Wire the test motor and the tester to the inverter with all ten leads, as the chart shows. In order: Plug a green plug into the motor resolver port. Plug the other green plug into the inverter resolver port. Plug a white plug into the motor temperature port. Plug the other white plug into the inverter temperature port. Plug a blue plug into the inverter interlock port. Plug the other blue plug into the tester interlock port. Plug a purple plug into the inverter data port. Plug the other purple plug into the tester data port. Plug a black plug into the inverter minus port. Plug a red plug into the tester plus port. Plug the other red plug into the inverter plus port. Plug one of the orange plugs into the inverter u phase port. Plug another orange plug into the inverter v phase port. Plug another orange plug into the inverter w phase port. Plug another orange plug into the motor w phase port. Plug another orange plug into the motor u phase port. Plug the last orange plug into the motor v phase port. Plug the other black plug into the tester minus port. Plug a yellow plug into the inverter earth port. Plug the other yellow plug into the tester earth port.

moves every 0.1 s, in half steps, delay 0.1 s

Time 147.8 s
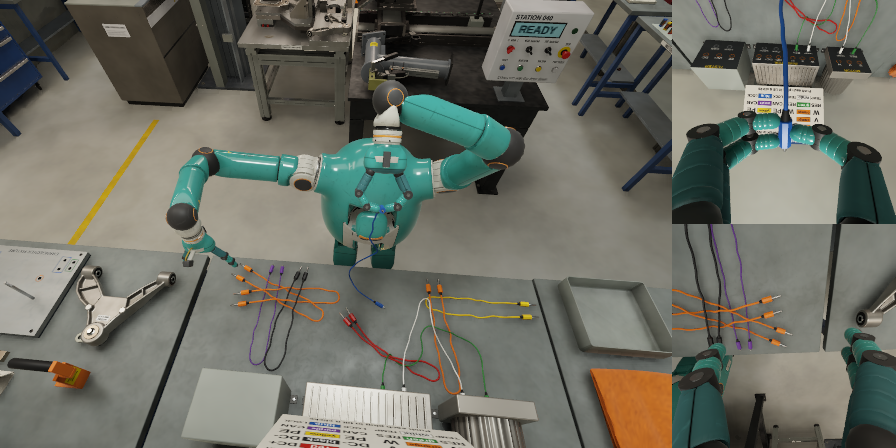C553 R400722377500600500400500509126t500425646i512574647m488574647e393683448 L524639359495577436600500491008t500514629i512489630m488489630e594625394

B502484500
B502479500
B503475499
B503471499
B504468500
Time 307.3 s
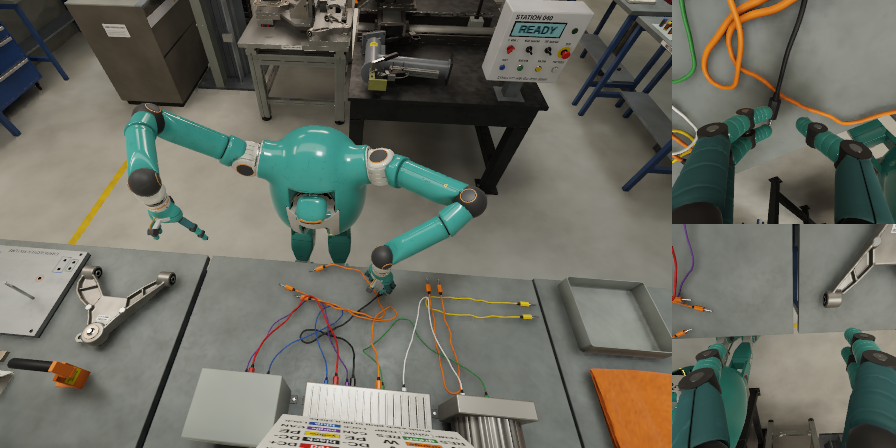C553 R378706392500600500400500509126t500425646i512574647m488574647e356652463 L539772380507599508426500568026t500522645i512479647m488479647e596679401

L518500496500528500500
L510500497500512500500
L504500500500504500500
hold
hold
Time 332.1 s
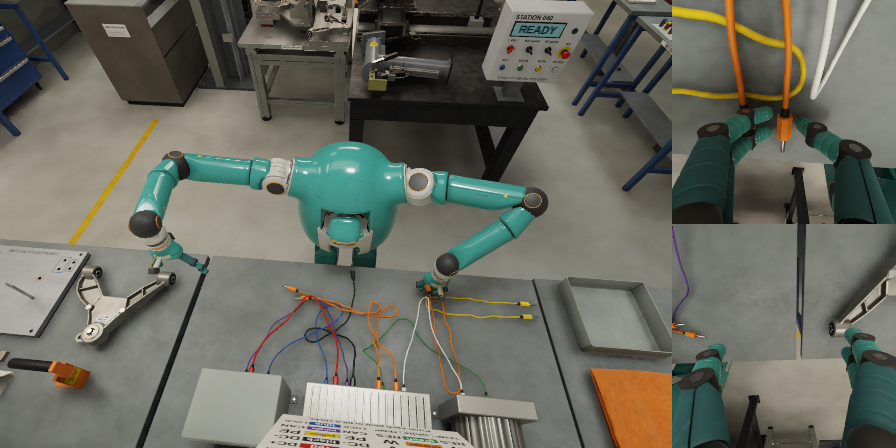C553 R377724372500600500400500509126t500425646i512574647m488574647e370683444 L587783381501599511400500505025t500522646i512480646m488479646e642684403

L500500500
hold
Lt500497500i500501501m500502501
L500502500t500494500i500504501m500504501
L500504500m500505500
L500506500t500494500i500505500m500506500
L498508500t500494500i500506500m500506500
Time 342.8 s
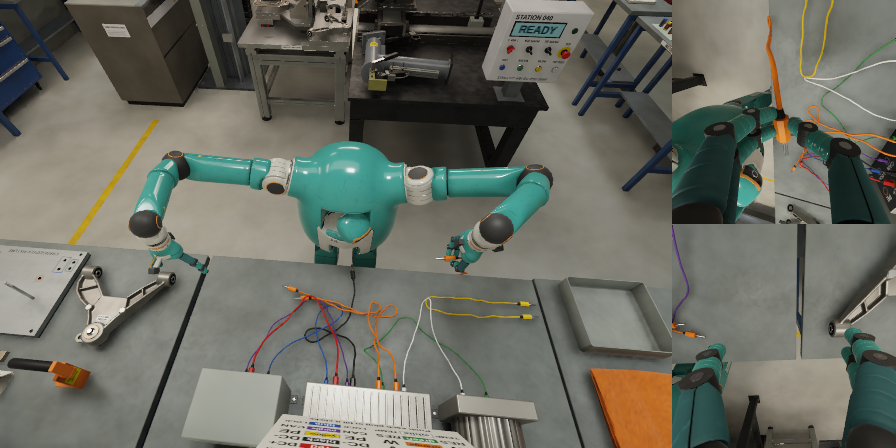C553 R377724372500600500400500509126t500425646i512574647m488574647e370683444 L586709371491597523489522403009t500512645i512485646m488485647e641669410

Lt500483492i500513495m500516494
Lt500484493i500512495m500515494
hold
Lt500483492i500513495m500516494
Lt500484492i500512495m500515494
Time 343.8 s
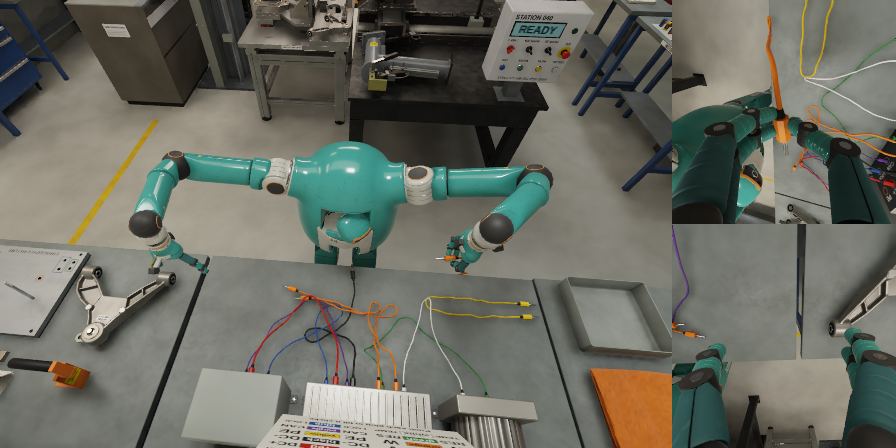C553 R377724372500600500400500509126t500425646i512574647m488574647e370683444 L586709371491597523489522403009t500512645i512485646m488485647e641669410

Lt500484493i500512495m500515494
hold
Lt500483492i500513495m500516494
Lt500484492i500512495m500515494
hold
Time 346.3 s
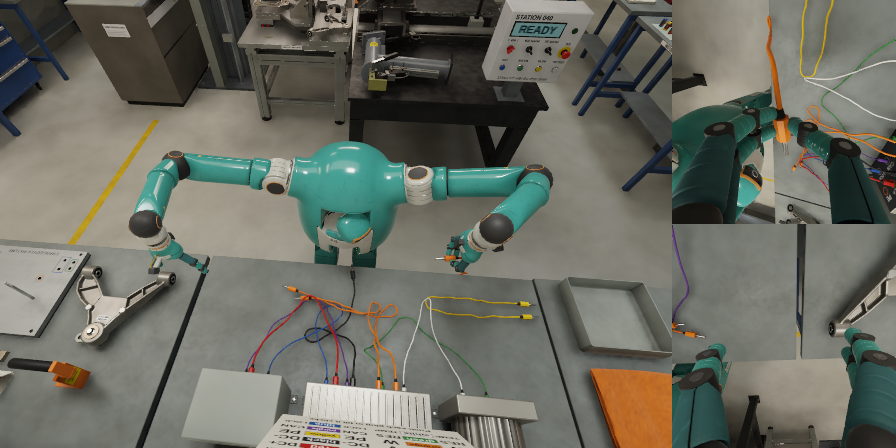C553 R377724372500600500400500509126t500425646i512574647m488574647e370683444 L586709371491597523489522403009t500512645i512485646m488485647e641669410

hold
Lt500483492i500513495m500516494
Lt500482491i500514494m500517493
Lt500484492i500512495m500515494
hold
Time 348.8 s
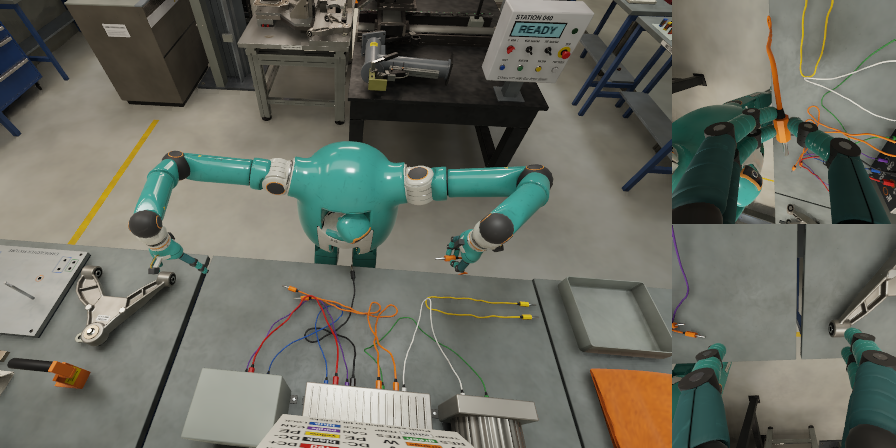C553 R377724372500600500400500509126t500425646i512574647m488574647e370683444 L586709371491597523489522403009t500512645i512485646m488485647e641669410

hold
hold
hold
hold
hold
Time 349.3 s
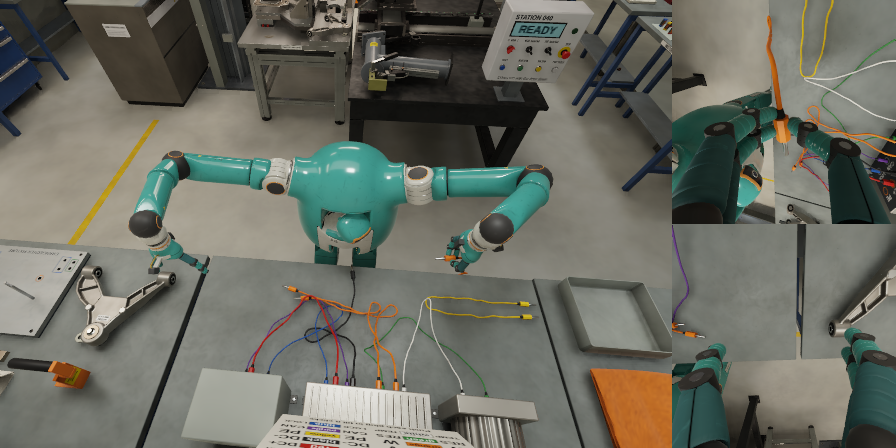C553 R377724372500600500400500509126t500425646i512574647m488574647e370683444 L586709371491597523489522403009t500512645i512485646m488485647e641669410

hold
hold
hold
hold
hold
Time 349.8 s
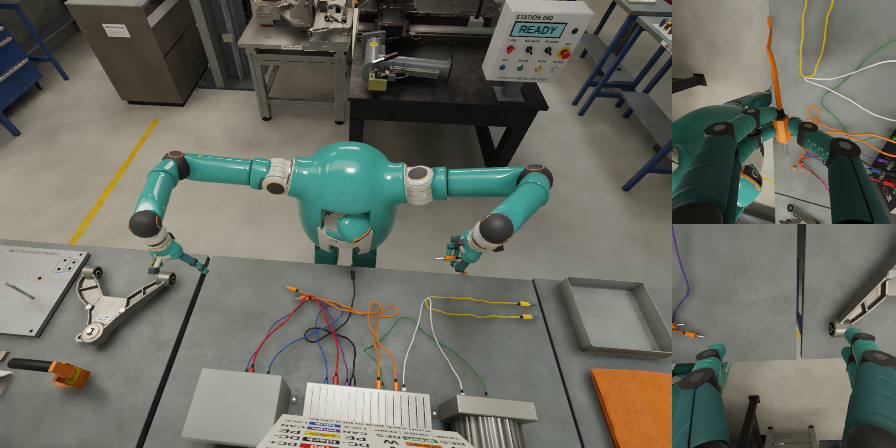C553 R377724372500600500400500509126t500425646i512574647m488574647e370683444 L586709371491597523489522403009t500512645i512485646m488485647e641669410

hold
hold
hold
hold
hold
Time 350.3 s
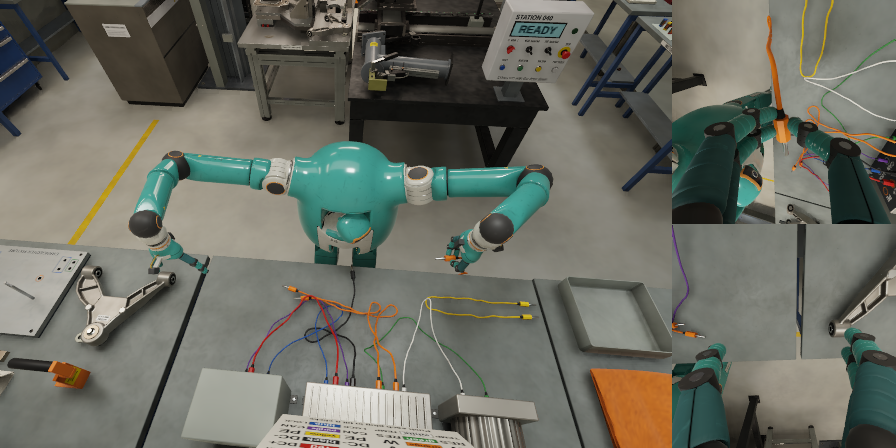C553 R377724372500600500400500509126t500425646i512574647m488574647e370683444 L586709371491597523489522403009t500512645i512485646m488485647e641669410

hold
hold
hold
hold
hold
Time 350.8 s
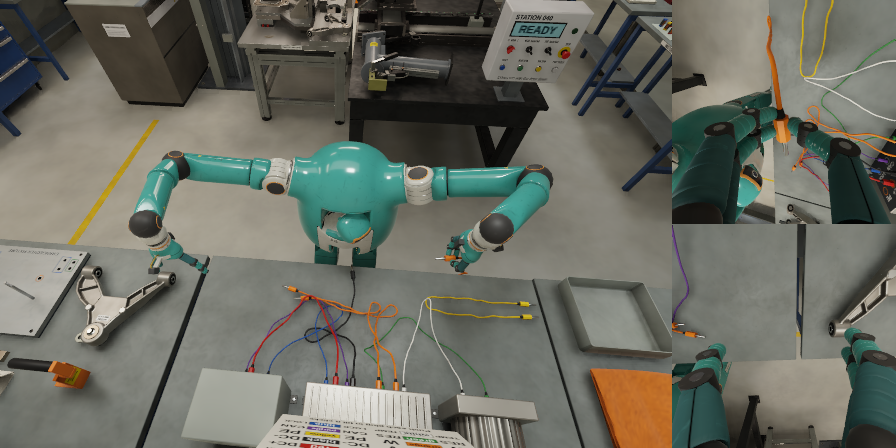C553 R377724372500600500400500509126t500425646i512574647m488574647e370683444 L586709371491597523489522403009t500512645i512485646m488485647e641669410

hold
hold
hold
hold
hold
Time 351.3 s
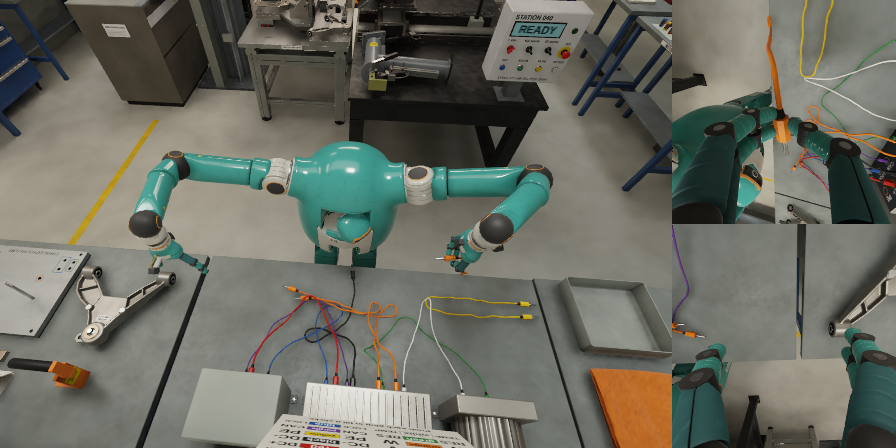C553 R377724372500600500400500509126t500425646i512574647m488574647e370683444 L586709371491597523489522403009t500512645i512485646m488485647e641669410

hold
hold
hold
hold
hold
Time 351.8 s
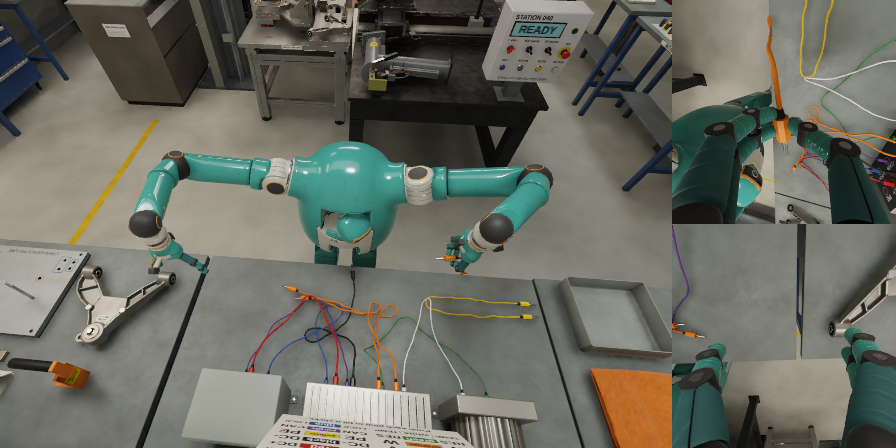C553 R377724372500600500400500509126t500425646i512574647m488574647e370683444 L586709371491597523489522403009t500512645i512485646m488485647e641669410

hold
hold
hold
hold
hold
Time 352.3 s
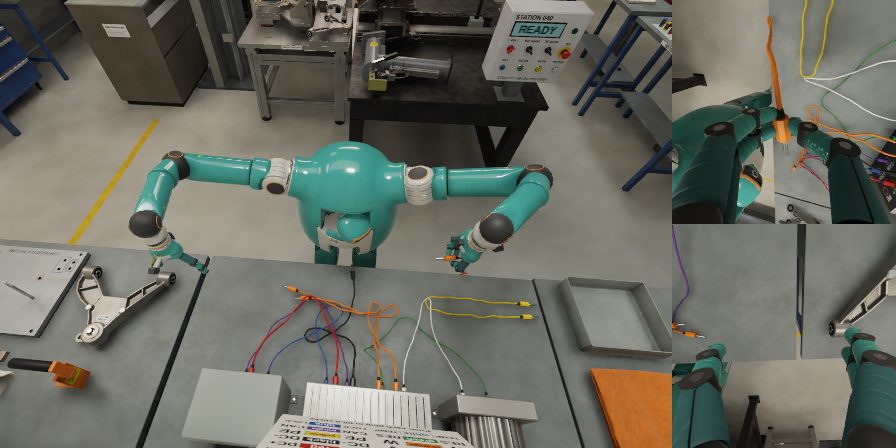C553 R377724372500600500400500509126t500425646i512574647m488574647e370683444 L586709371491597523489522403009t500512645i512485646m488485647e641669410

hold
hold
hold
hold
hold
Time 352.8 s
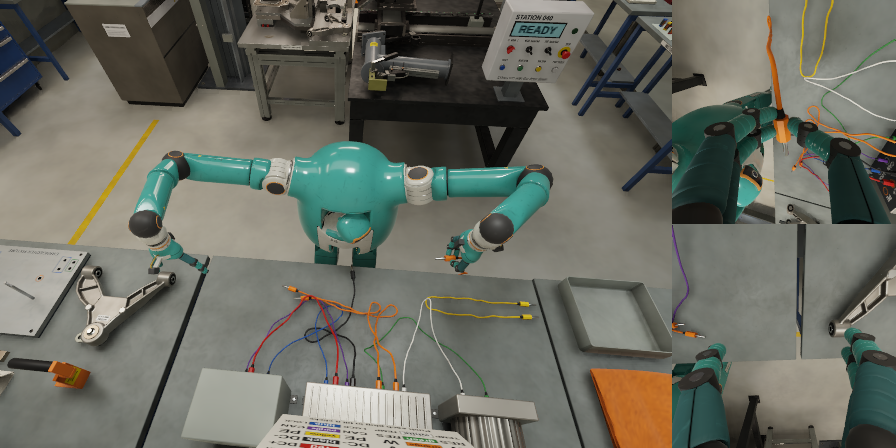C553 R377724372500600500400500509126t500425646i512574647m488574647e370683444 L586709371491597523489522403009t500512645i512485646m488485647e641669410

hold
hold
hold
hold
hold
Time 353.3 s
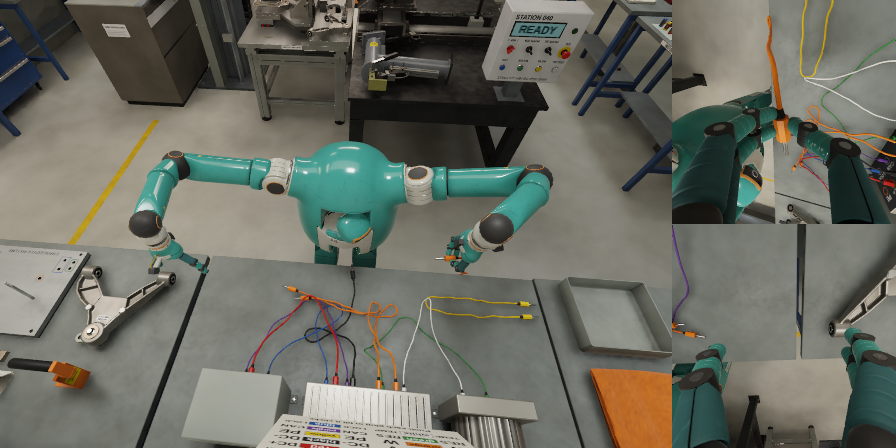C553 R377724372500600500400500509126t500425646i512574647m488574647e370683444 L586709371491597523489522403009t500512645i512485646m488485647e641669410

hold
hold
hold
hold
hold
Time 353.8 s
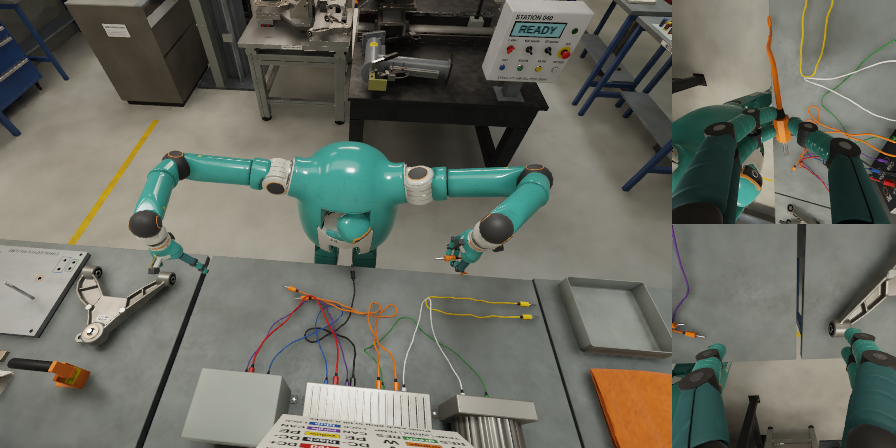C553 R377724372500600500400500509126t500425646i512574647m488574647e370683444 L586709371491597523489522403009t500512645i512485646m488485647e641669410

hold
hold
hold
hold
hold
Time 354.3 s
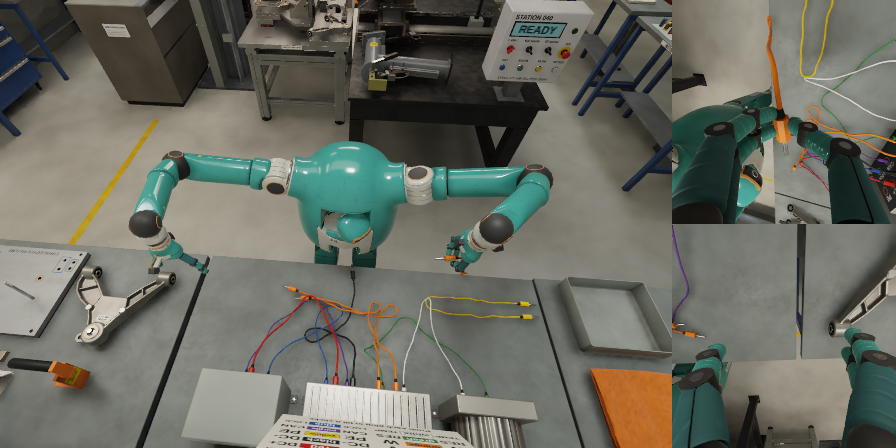C553 R377724372500600500400500509126t500425646i512574647m488574647e370683444 L586709371491597523489522403009t500512645i512485646m488485647e641669410

hold
hold
hold
hold
hold
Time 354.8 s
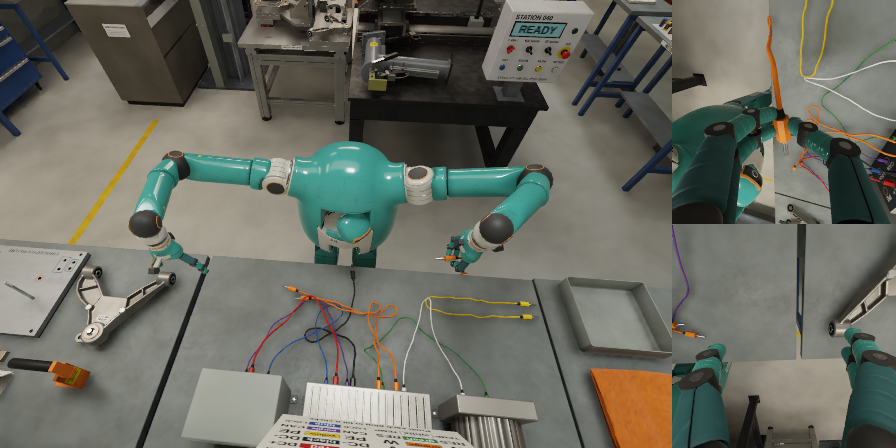C553 R377724372500600500400500509126t500425646i512574647m488574647e370683444 L586709371491597523489522403009t500512645i512485646m488485647e641669410

hold
hold
hold
hold
hold
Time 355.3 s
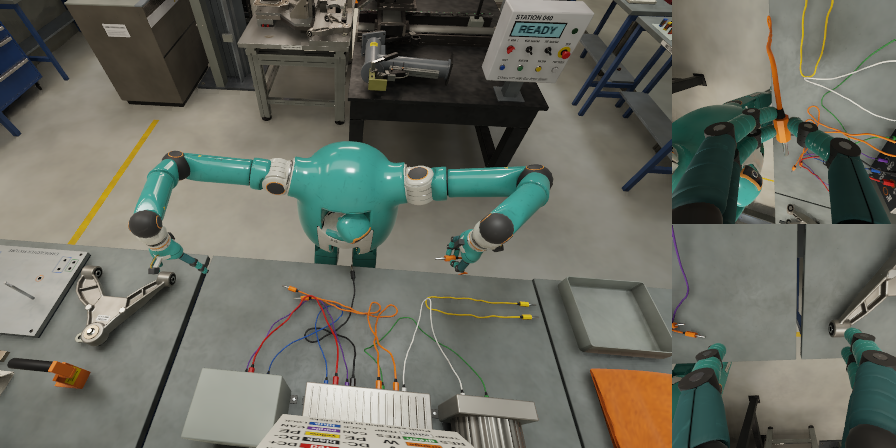C553 R377724372500600500400500509126t500425646i512574647m488574647e370683444 L586709371491597523489522403009t500512645i512485646m488485647e641669410

hold
hold
hold
hold
hold
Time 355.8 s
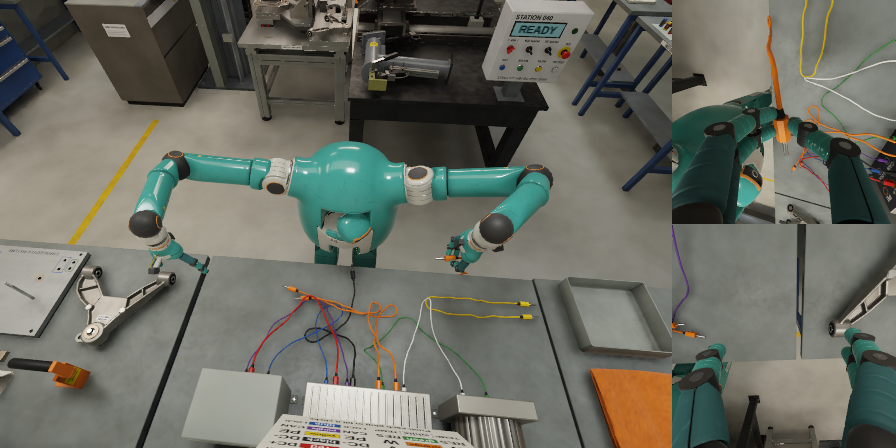C553 R377724372500600500400500509126t500425646i512574647m488574647e370683444 L586709371491597523489522403009t500512645i512485646m488485647e641669410

L509486505500498500500
L521468513500494503500
L537446521498484511500
L549428529496474520500
L558418534495464530500e518514587
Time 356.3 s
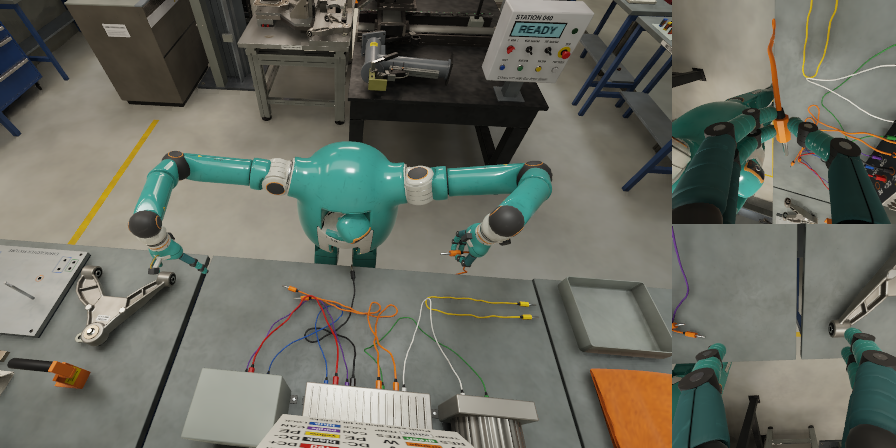C553 R377724372500600500400500509126t500425646i512574647m488574647e370683444 L590702373486597522494521403009t500512645i512485646m488485647e642669416

L561416537494456534500
L558416537490452536500
L557416538487450536500t500483492i500513495m500516494
L554414538484452534500t500481491i500515494m500518493
L552412537481452531500t500479489i500516493m500519492e499526557
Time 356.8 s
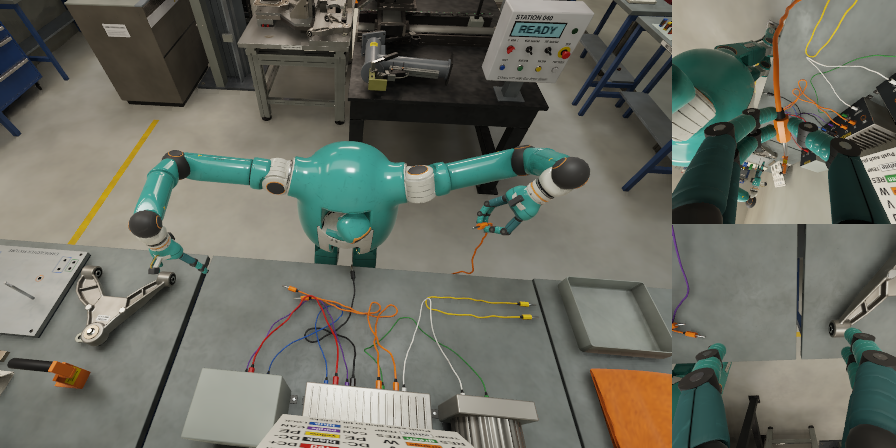C553 R377724372500600500400500509126t500425646i512574647m488574647e370682444 L605679382451587500528516405009t500512645i512485646m488485647e645674440

L548410536478452531500t500478488i500517492m500520491e496526547
L544410535475452529500e495522543
L538408533472452526500e494516537
L534404531471452525500e493510536
L529404528469452524500e491504532
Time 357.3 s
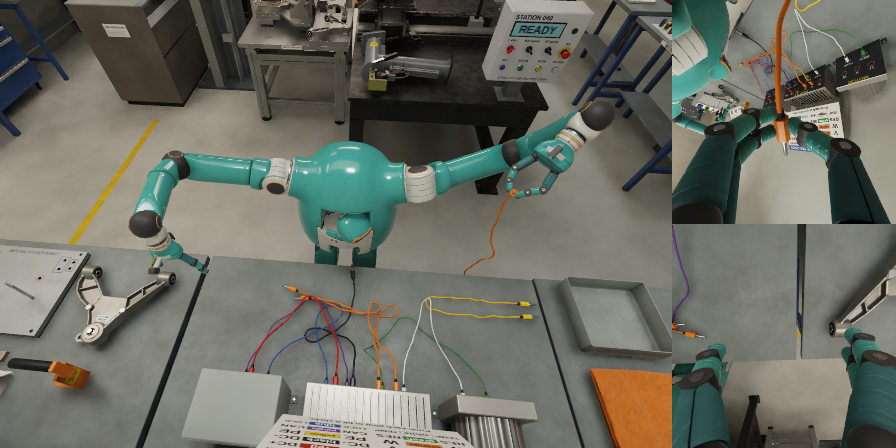C553 R377724372500600500400500509126t500425646i512574647m488574647e370682444 L618654391438565456564509424009t500511645i512485646m488485647e644680453

L522402524467452519500e489500528
L514400520464452517500e489494525
L508400515463452513500t500480490i500515494m500518492e494492513
L506408511465456510500t500478488i500517493m500520491e497490500
L502420507469462508500e501488490
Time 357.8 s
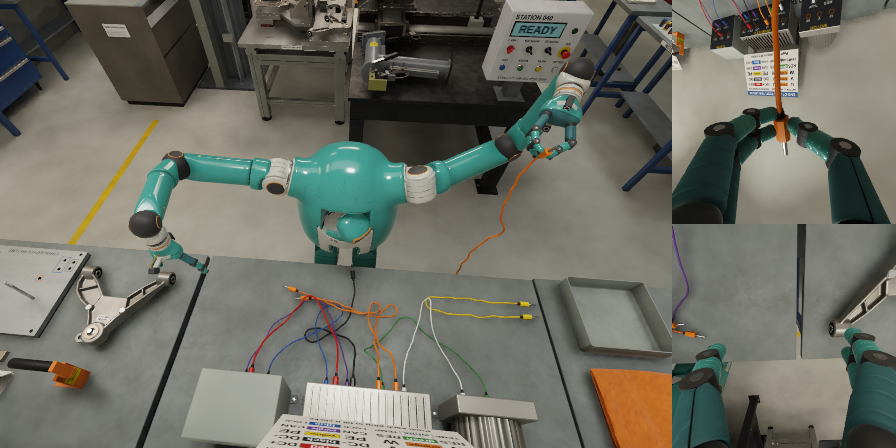C553 R377724372500600500400500509126t500425646i512574647m488574647e370683444 L624626397459535416591504458009t500511645i512485646m488485647e642679459

L500436503475470505500e503488484
L500444503479474503500e499486492
L500448500483478501500e496480499
L497448500486484501500
L499446502489488501500
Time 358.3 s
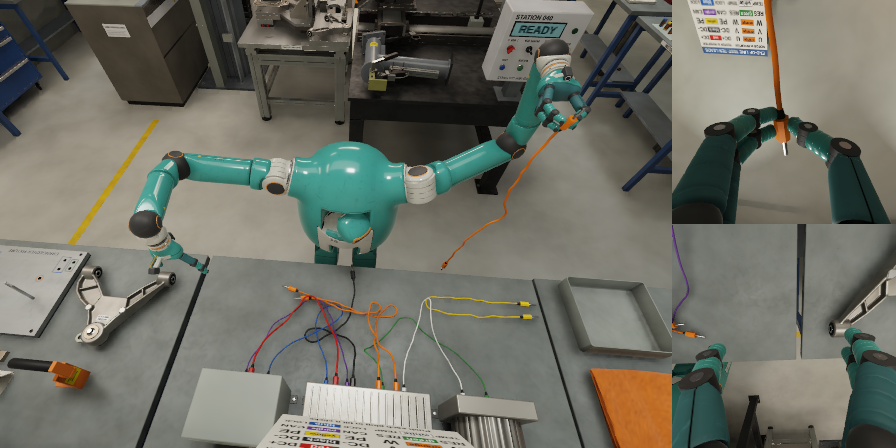C553 R377724372500600500400500509126t500425646i512574647m488574647e370683444 L625608397485514402599501485009t500511645i512485646m488485647e642674457

L501448498493492499500
L503448500
L503448500497498500500
L502446501
L500446500499500502500e470452504
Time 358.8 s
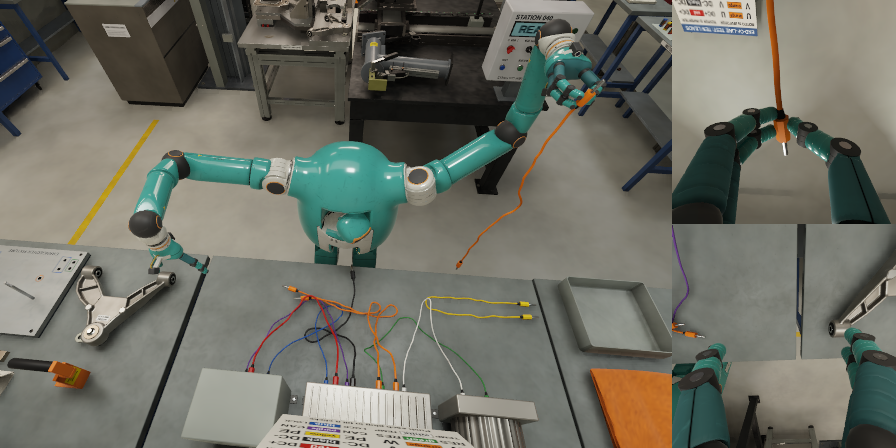C553 R377724372500600500400500509126t500425646i512574647m488574647e370682444 L625593398491508401600500491009t500511645i512485646m488485647e637663458

L500446500e471450494
L501448498e469452490
L502454501e469458490
L500464500e475468489
L500478500e488482492
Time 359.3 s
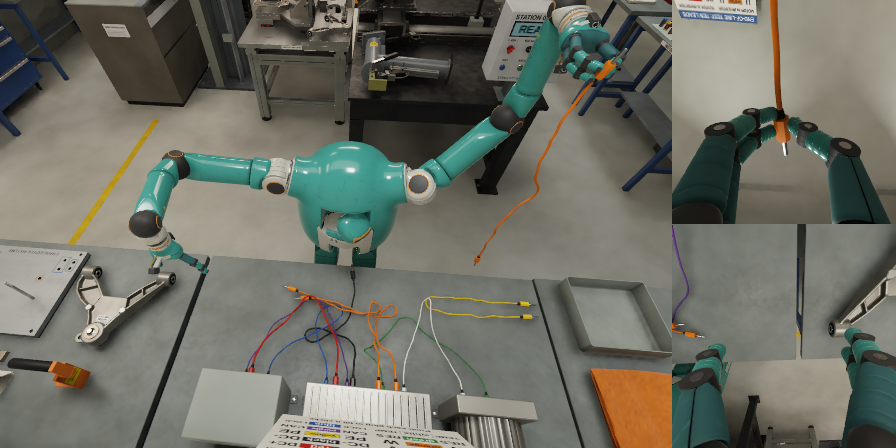C553 R377724372500600500400500509126t500425646i512574647m488574647e370682444 L625579398491508401600500491009t500511645i512485646m488485647e628649457

Le497496497
hold
hold
hold
hold
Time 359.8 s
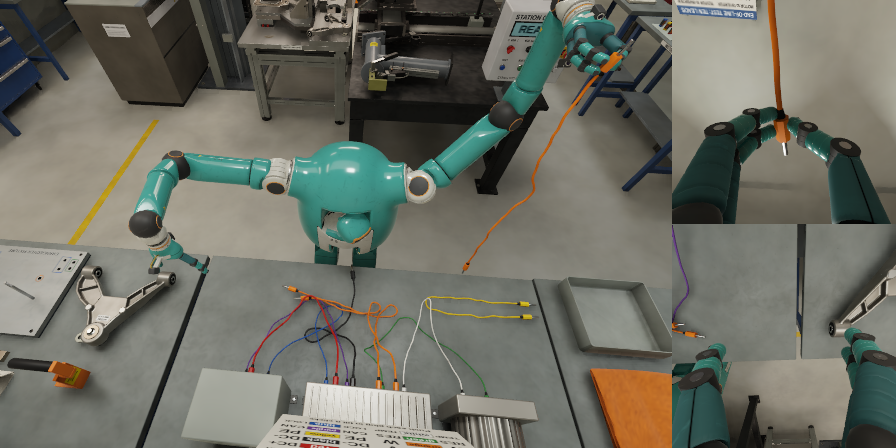C553 R377724372500600500400500509126t500425646i512574647m488574647e370683444 L625576398491508401600500491009t500511645i512485646m488485647e626647456

hold
hold
hold
hold
hold
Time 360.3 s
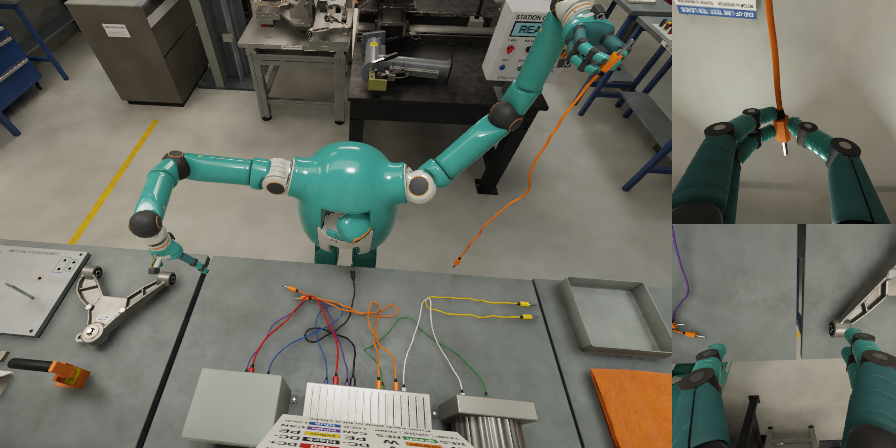C553 R377724372500600500400500509126t500425646i512574647m488574647e370683444 L625576398491508401600500491009t500511645i512485646m488485647e626647456

hold
hold
hold
hold
hold
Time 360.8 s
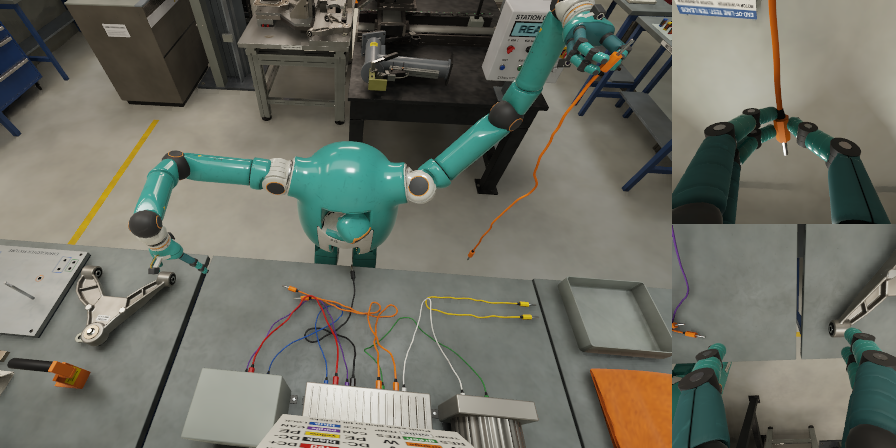C553 R377724372500600500400500509126t500425646i512574647m488574647e370682444 L625576398491508401600500491009t500511645i512485646m488485647e626647456

hold
hold
hold
hold
hold
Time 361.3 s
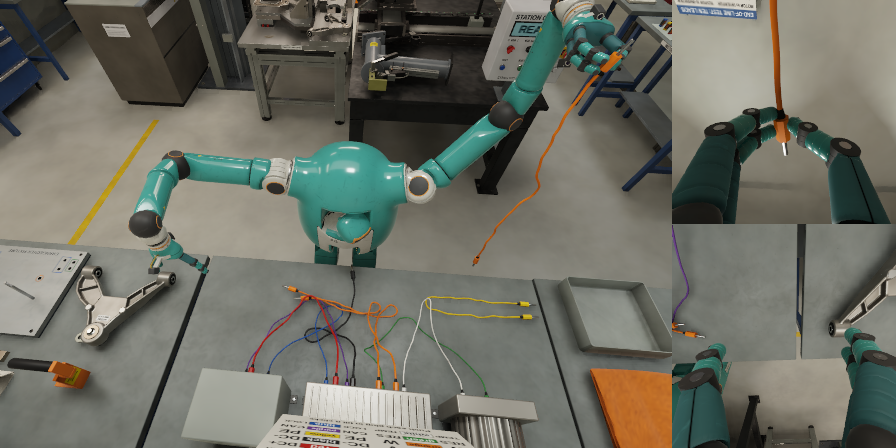C553 R377724372500600500400500509126t500425646i512574647m488574647e370682444 L625576398491508401600500491009t500511645i512485646m488485647e626647456

hold
hold
hold
hold
hold
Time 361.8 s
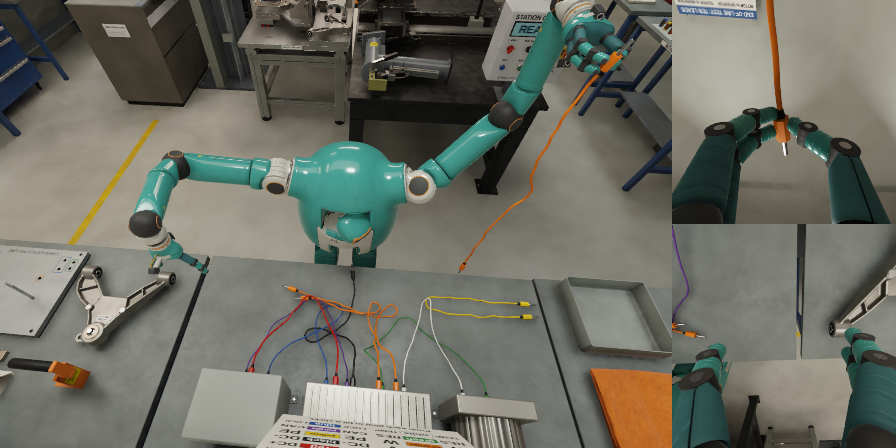C553 R377724372500600500400500509126t500425646i512574647m488574647e370682444 L625576398491508401600500491009t500511645i512485646m488485647e626647456

hold
hold
hold
hold
hold
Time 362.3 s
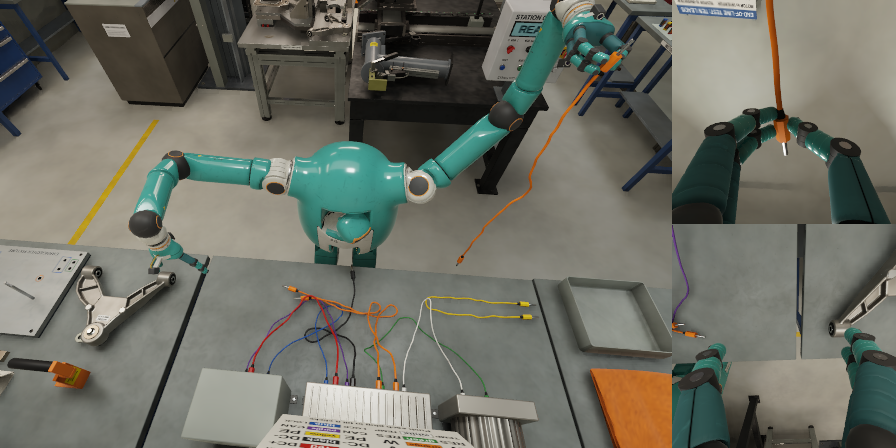C553 R377724372500600500400500509126t500425646i512574647m488574647e370683444 L625576398491508401600500491009t500511645i512485646m488485647e626647456

hold
hold
hold
hold
hold
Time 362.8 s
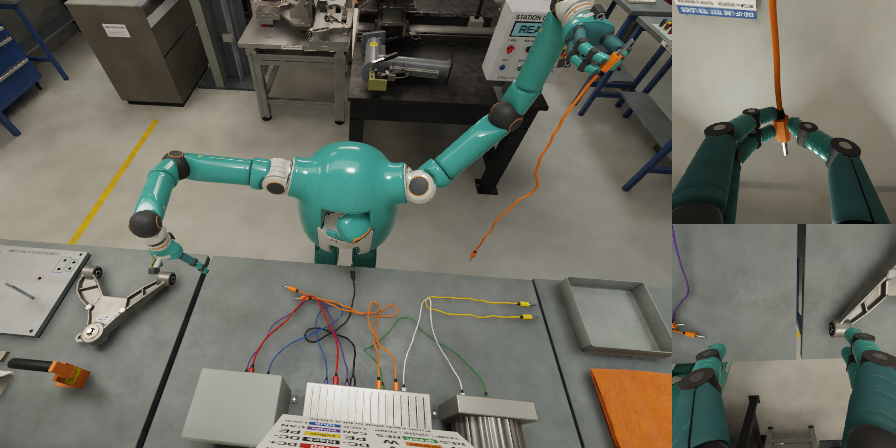C553 R377724372500600500400500509126t500425646i512574647m488574647e370683444 L625576398491508401600500491009t500511645i512485646m488485647e626647456

hold
hold
hold
hold
hold
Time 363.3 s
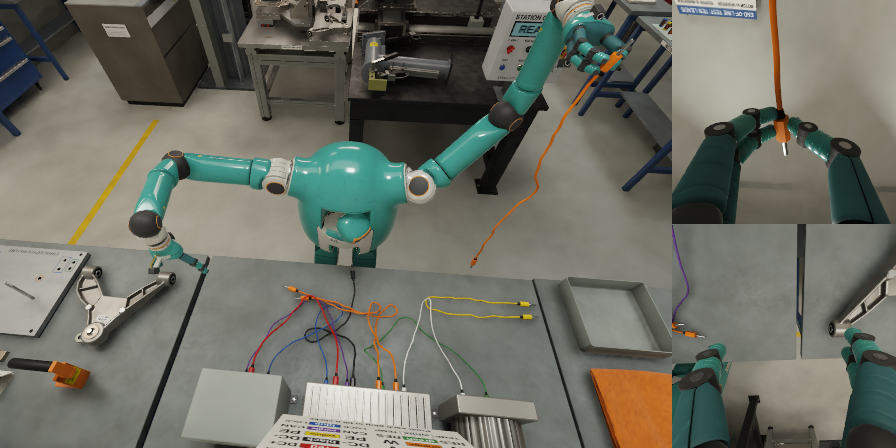C553 R377724372500600500400500509126t500425646i512574647m488574647e370683444 L625576398491508401600500491009t500511645i512485646m488485647e626647456

hold
hold
hold
hold
hold
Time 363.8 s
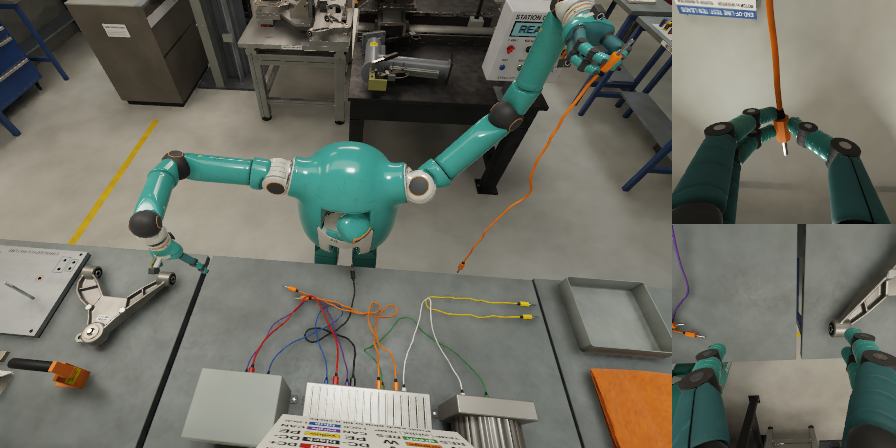C553 R377724372500600500400500509126t500425646i512574647m488574647e370682444 L625576398491508401600500491009t500511645i512485646m488485647e626647456

hold
hold
hold
hold
hold
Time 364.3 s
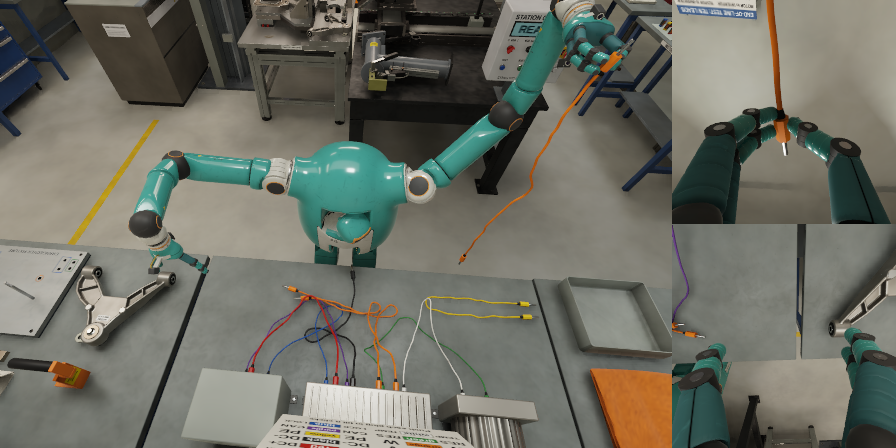C553 R377724372500600500400500509126t500425646i512574647m488574647e370682444 L625576398491508401600500491009t500511645i512485646m488485647e626647456

hold
hold
hold
hold
hold
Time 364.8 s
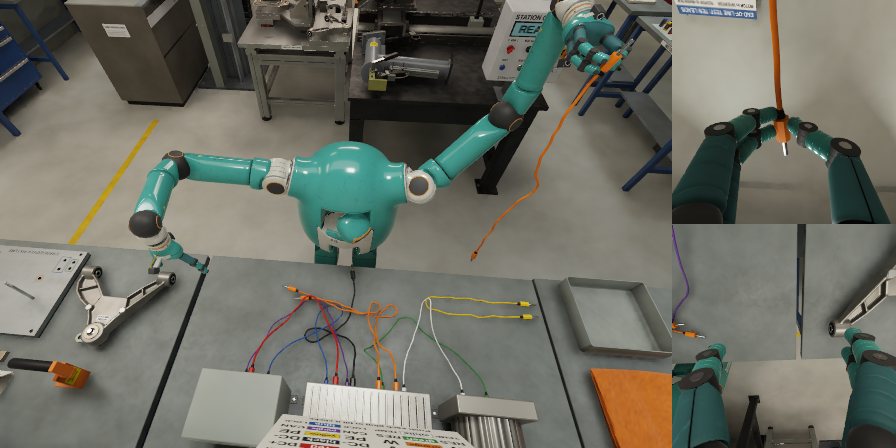C553 R377724372500600500400500509126t500425646i512574647m488574647e370683444 L625576398491508401600500491009t500511645i512485646m488485647e626647456

hold
hold
hold
hold
hold
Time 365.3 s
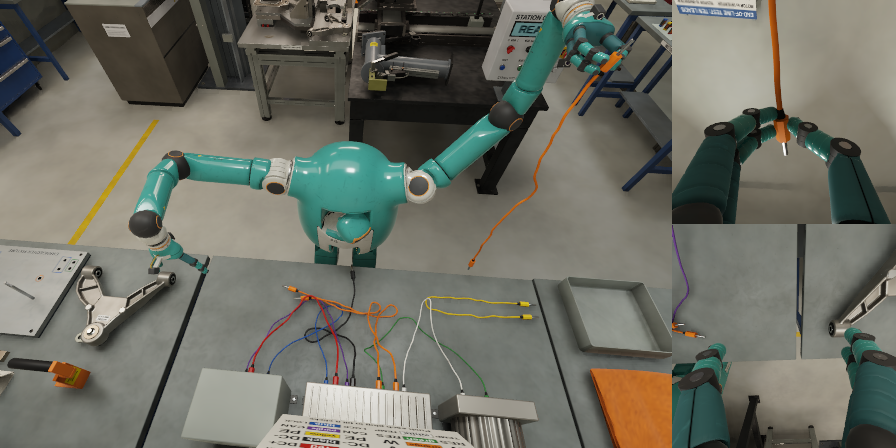C553 R377724372500600500400500509126t500425646i512574647m488574647e370682444 L625576398491508401600500491009t500511645i512485646m488485647e626647456

hold
hold
hold
hold
hold
